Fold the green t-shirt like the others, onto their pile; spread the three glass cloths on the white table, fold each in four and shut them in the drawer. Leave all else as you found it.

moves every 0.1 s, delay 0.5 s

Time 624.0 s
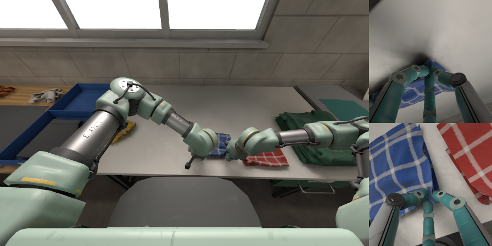C549 R557644324501595531546527415003t500489646i503504647m489502644e622565294 L516644325500594534400497509001t500505648i509494647m493494647e456557325 E500549

hold
hold
hold
Rt500518489i477484479m523491484 Lt500477485i475516480m525517479
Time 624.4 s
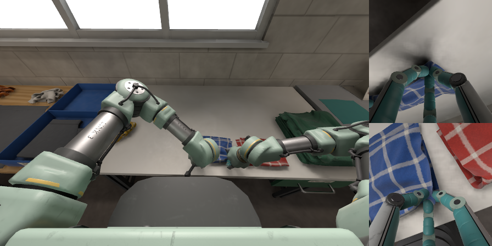C548 R557646316501595531546527415003t500489646i503504647m489502644e622567293 L515645318500594534400497509001t500505648i509494647m493494647e459558325 E500549

R499499498t500504495i494493491m509499494 L499499498t500495493i490507490m509508490
Rt500489500i514505499m493509501 L498499498t500516498i509496498m490496498
R500499497t500483501i522510500m486513502 L498499497t500523499i516492500m483492500
Rt500481503i523512502m484514504 L497499497t500524501i518490502m481490502
Rt500490501i514508501m490507502 Lt500512501i512494502m488493502
R499498497t500498501i505503501 L498498497t500503500i504498500m495497500
Rt500501500 Lt500499500
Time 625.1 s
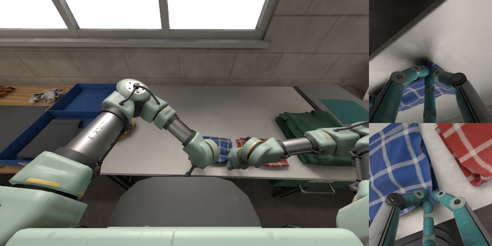C548 R557646316501595531546527415003t500488645i503504646m489502644e623567293 L515645317500594534400497509001t500506647i509494647m493494647e460558325 E500549

R499499497i499499500m500499500 L498499497
hold
R500499497 L498499498m501500500
L498499498
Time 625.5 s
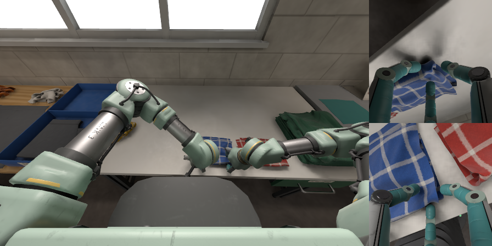C548 R557646315501595531546527415043t500470647i525515646m475515647e623567292 L515646317500594534400497509042t500530646i525486647m475486647e459558325 E500549

R500498497 L497498497
hold
hold
hold
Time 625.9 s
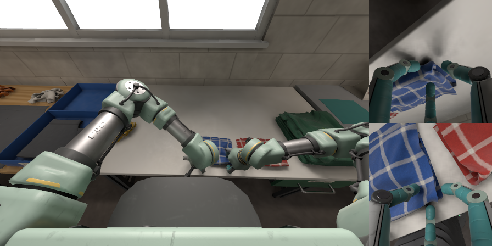C548 R558646315501595531546527415042t500471647i525514647m475514647e623567292 L515646316500594534400497509042t500529647i525486646m475485646e460558325 E500549

L499499499
hold
hold
hold
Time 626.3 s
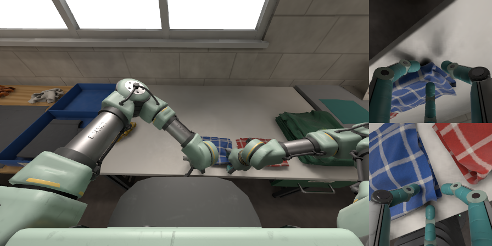C548 R558646314501595531546527415042t500471647i525514646m475514647e623567292 L514645316500594534400497509042t500529647i525486646m475485646e459558325 E500549

hold
L499499499
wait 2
R499495498497500500500 L499495499498500500500
R499489498493500500500 L498489498496500500500
R501477499489500500500 L496477499493500500500
R502467501486500500500 L493468501491500500500
R503461504486500500500 L489461504490500500500
R504459506487500501500 L486459506490500500500
R506459507490500500500 L483459508490501500500
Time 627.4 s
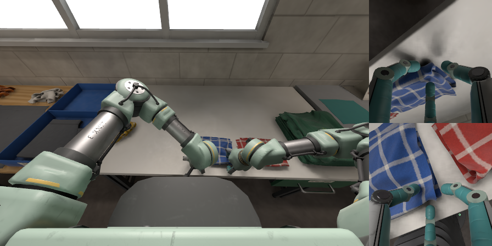C548 R558645314501596529546526415042t500471647i525514646m475514647e623567292 L514645316500594533400497509042t500529647i525486646m475485646e459558325 E500549

R507460509493500500500 L481461509491503500500e465477499
R507463510 L478463510492504500500e462482498
R507465513 L475465511493505501500
R506467515 L472467513493505501500
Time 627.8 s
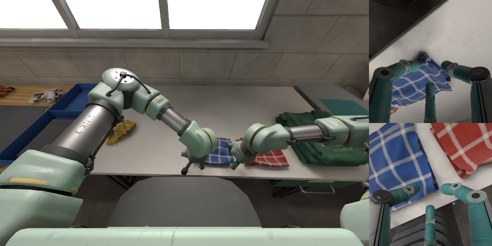C549 R559636314501599515546513412042t500471647i525514646m475514647e624558293 L512636316500597524400498509042t500529647i525486646m475485646e454550325 E500549

R507468516 L471469514494505501500
R507470517 L470470514494505500500
R507471516501500500500 L470471514495505500500
R506475514 L474475512496504500500
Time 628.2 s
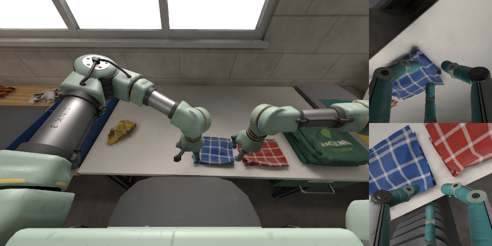C549 R561624317500600508546507411042t500471647i525514646m475514647e625548291 L506624319500599514401499512042t500529647i525486646m475485646e443542325 E500549

R504480511 L479480509497503501500
R502487506 L487488505498502501500
R501493503 L493493502
hold
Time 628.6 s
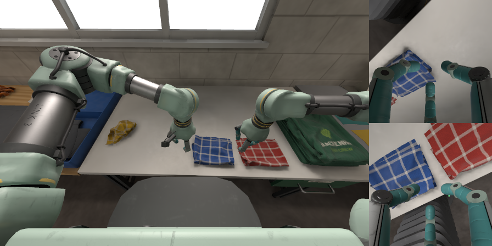C549 R564614323500600508546507411042t500471647i525514646m475514647e626542289 L497614324500600507402499518042t500529647i525486646m475485646e431536323 E500549

hold
hold
hold
B500503500
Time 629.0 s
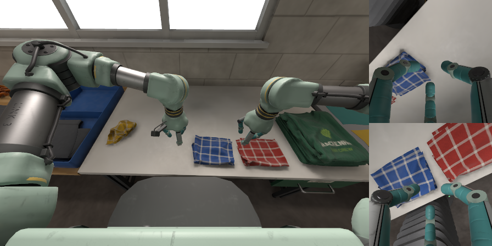C549 R566608327500600508546508411042t500471647i525514646m475514647e627539288 L491608327500600504402499522042t500529647i525486646m475485646e423532321 E500549

B500513499
B501527498
B502541497
B502551497
B502559496
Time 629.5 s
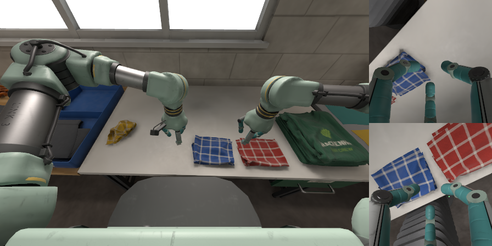C549 R566608327500600508546508411042t500471647i525514646m475514647e626539288 L490608327500600504402499522042t500529647i525486646m475485646e422532321 E500549

B502562496
B502561496
B501556496
B501548496
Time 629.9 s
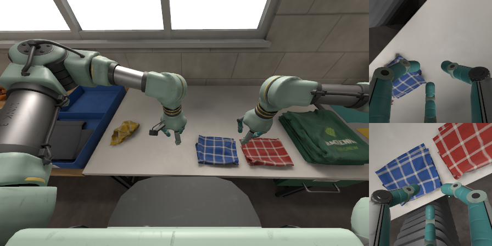C548 R564609327499600508546508412042t500471647i525514646m475514647e623538289 L488608327499600504402498522042t500529647i525486646m475485646e418532321 E500549

B501538497
B501525499
B501511500
hold
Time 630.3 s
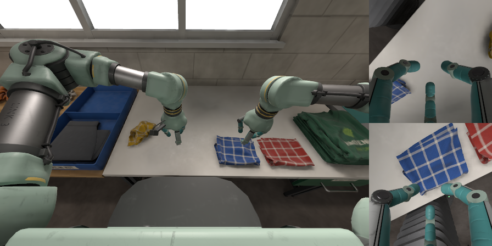C549 R566608327500600508546507412042t500471647i525514646m475514647e628539288 L491608327500600504402499522042t500529647i525486646m475485646e424532321 E500549

hold
hold
hold
hold
